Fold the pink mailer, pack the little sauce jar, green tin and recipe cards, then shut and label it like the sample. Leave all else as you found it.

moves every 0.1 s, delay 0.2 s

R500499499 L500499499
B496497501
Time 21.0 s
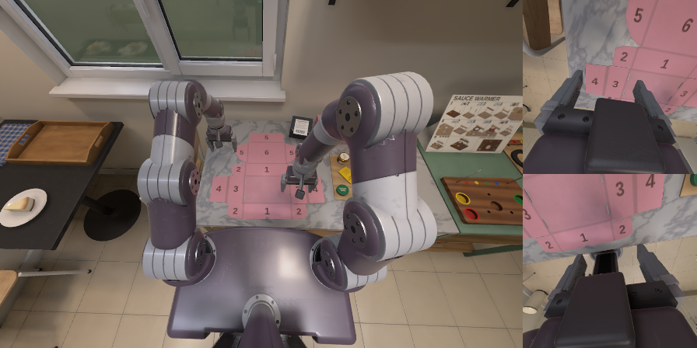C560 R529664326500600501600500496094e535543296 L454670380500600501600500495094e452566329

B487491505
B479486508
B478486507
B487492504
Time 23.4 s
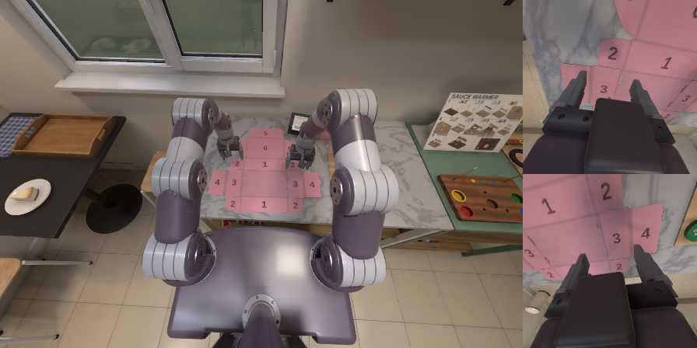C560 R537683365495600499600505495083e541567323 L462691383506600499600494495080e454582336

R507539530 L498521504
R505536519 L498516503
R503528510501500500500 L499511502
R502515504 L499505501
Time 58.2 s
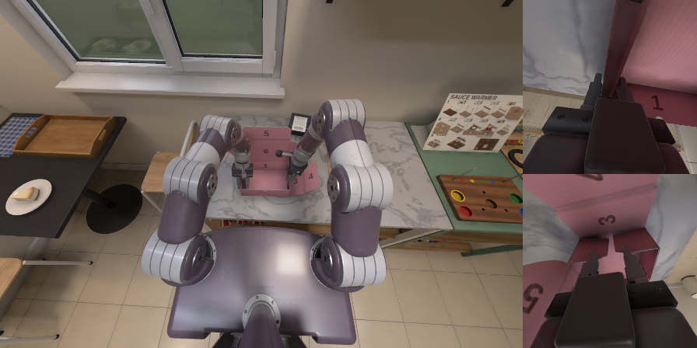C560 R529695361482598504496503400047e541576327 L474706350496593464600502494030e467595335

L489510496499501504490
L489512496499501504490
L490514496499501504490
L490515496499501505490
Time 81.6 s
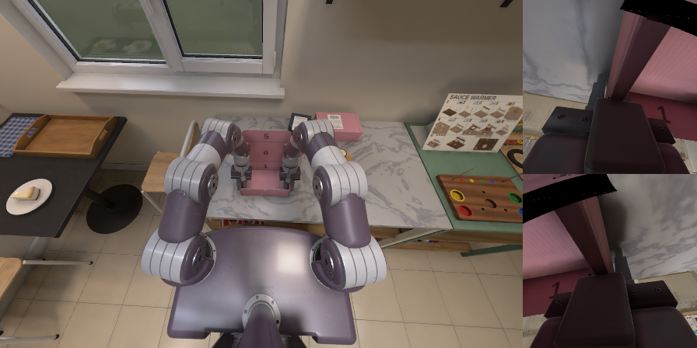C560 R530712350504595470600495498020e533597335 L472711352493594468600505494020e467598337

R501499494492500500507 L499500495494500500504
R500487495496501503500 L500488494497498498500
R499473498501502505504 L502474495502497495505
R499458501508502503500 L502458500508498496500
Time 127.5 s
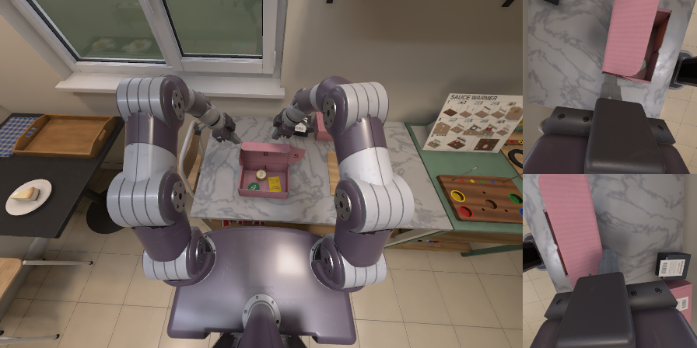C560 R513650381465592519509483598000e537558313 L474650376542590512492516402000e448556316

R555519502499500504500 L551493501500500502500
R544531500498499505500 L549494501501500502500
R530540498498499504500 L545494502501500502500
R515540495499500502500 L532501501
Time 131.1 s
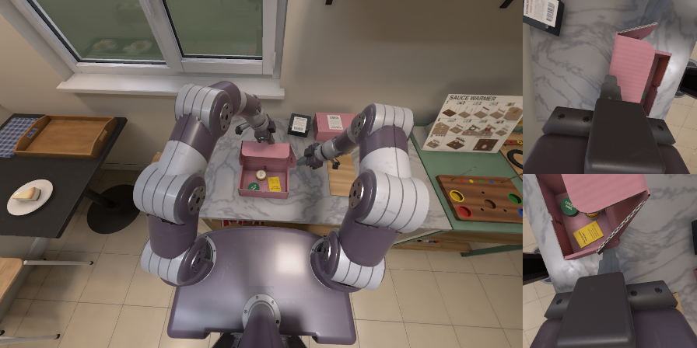C560 R535677365446581524525489596000e558571317 L508656379536592514492518402000e468562319

R480504509502508509500
R484504511501507508500
R487504512501506507500
R490503512501505505500
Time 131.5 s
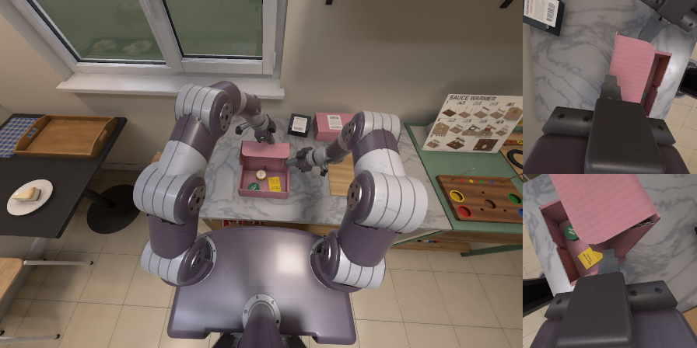C560 R525679368439572533539491592000e555576317 L508656379536592514492518402000e468562319

R493502511501503504500
R495501509
R497501507
hold
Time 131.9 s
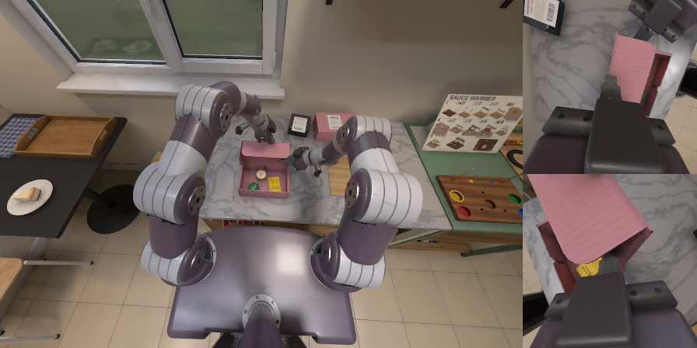C560 R522680372436566538545493589000e554580319 L508656379536592515492518402000e468562319

R500500500499500499500
R503499493499499498500
R507497488499498496500
R512492487499495492500 L499510496
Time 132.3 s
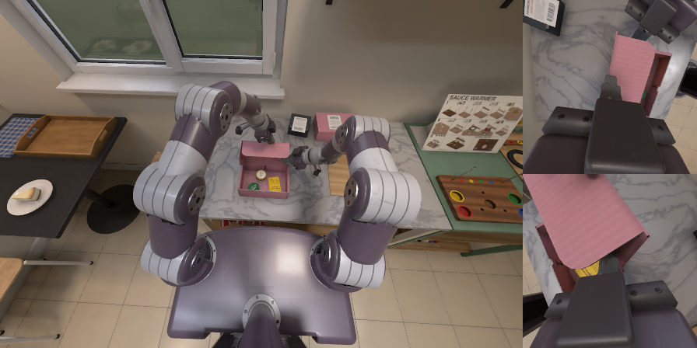C560 R522680372436567537545494589000e554581319 L508656379536592515492518402000e468562319

R517487488498491490500 L499508496
R526481491498488489500 L499506497
R534477492498488488500 L499504497
R532478492497489488500
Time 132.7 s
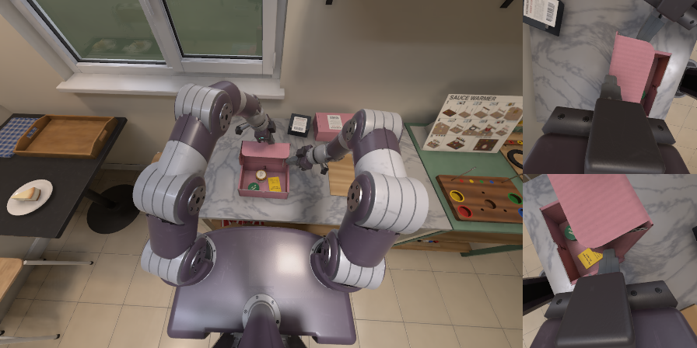C560 R528676367441575530535491593000e555574316 L508655379536592514492518402000e468562319

R524484491497491489500
R513491494498495493500 L499504498
R505497497
hold
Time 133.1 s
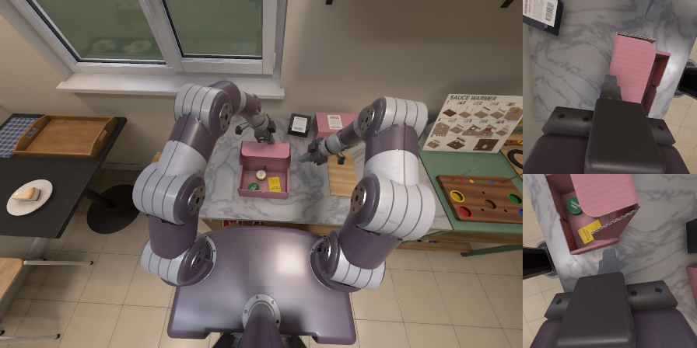C560 R540668364450585519520489597000e558565312 L508655378536592513492517402000e468562318

hold
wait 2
R498500499
R497500499
hold
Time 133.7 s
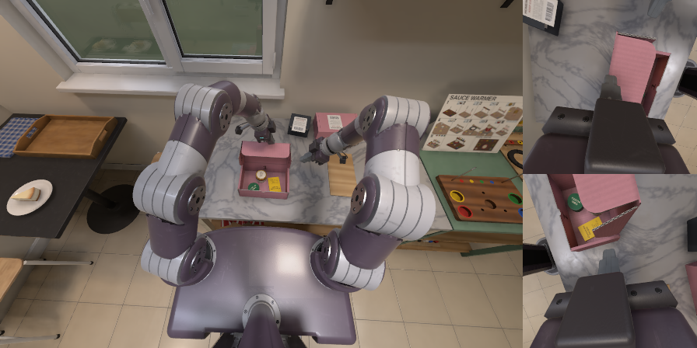C560 R541668363451585518519490598000e558564312 L508655378536592513492517402000e468562318

hold
hold
R502498501500494498500 L499503495
R505496504500489496500 L499501492
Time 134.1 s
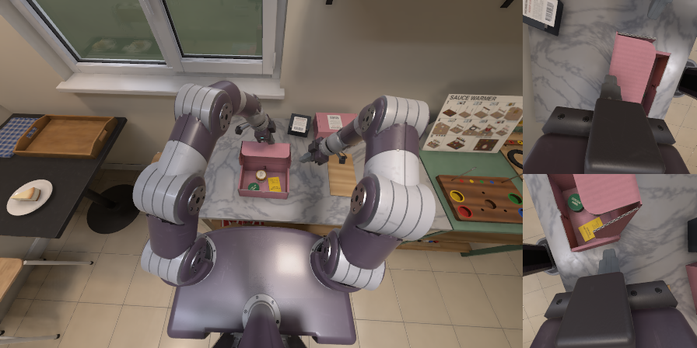C560 R540668363451585518519490598000e558564312 L508655378536592513492517402000e468562318

R504498513500492495500 L499501486
R501503521499498495500 L498501480498500500500
R494506521499501496500 L498502476497501499500
R486507517498501496500 L498504474
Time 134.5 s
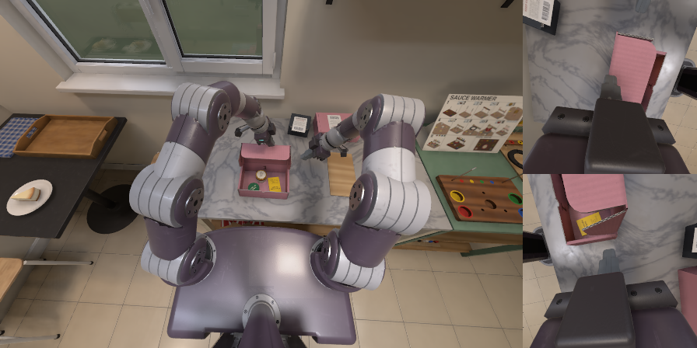C560 R542668367454588513508490599000e557565314 L508655374536592513492517402000e468560316

R474507510496500495500 L498507473498500499500
R463508504494500495500 L498509473497500499500
R454508504493501497500 L498510474497500499500
R450508505492501498500 L498511477497501499500
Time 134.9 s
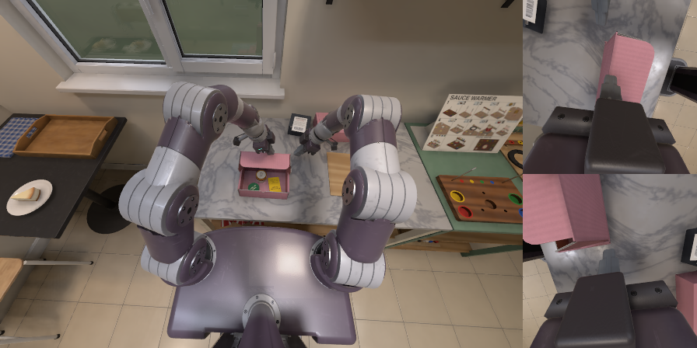C560 R534671374460591508508495600000e552569320 L507657364537592510492514401000e467557312

R457509499 L498512481
R467510493 L498514482497500500500
R478508490500500501500 L499515481
R486507492 L499509491
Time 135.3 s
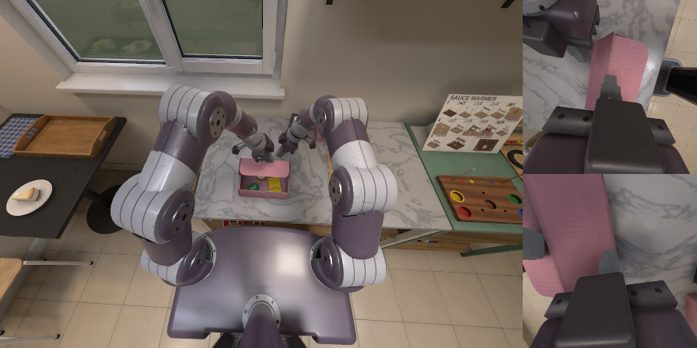C560 R515676374463593500509504600000e540574324 L506661355539592507492511401000e467556308

R493504496 L500505497499500500500
L500503499
hold
hold
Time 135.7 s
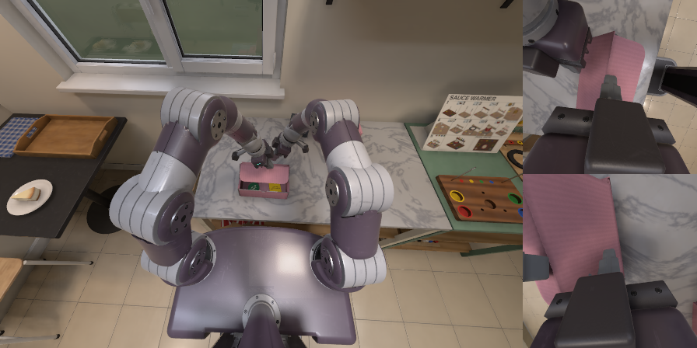C560 R509678372463593500509504600000e536575325 L506663352539592505492509401000e467557309

hold
hold
R501500500
hold
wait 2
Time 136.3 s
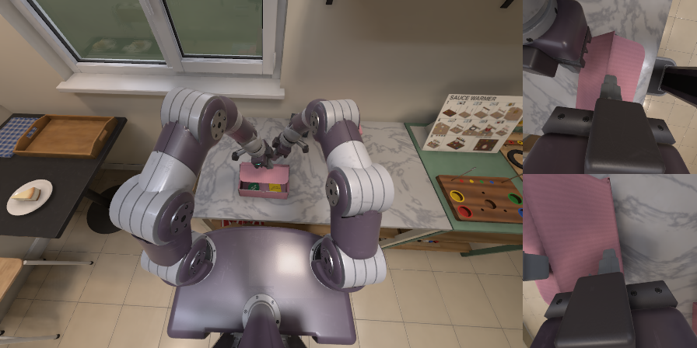C560 R509678372462593500509504600000e536575325 L506663352539592505492509401000e467557309

R498502495
R496506491
R496507491501501500500 L500502501
R498505492
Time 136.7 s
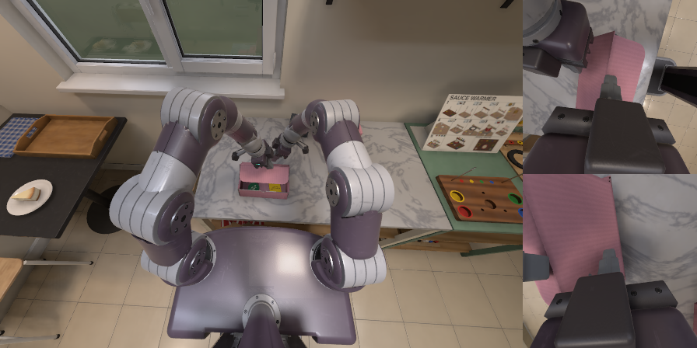C560 R509679371463593500509504600000e536575325 L506664352539592505492509401000e467557309

R499503495501500500500 L500500501
R499503495 L500499500500499500500
L498499495497491500500
R500502497500500500500 L496500487493483499500
